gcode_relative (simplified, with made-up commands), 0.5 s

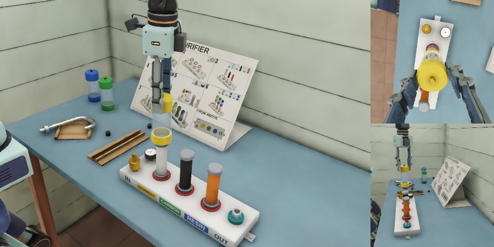R 354 -300 1113, 0 1 -100, 90 43 0, 51. Base. Camera -163 -768 1471, 68 52 -52, 63 -78 4

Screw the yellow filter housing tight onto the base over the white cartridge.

G91 G1 X0.1 Y0.3 Z-61.7 A0.0 B0.0 C0.0 S40.8
